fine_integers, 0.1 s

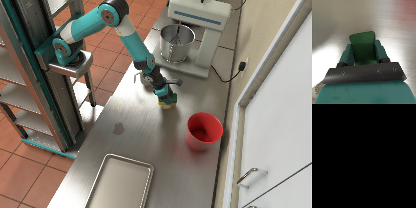R 759 -94 57, 53 15 -84, 26 -96 0, 53. Camera 840 -850 942, -12 61 -78, 95 30 9
75908,-9365,5656,-29112,-3878,-8681,5262

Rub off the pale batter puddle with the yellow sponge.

75917,-9360,5643,-29109,-3879,-8690,5054
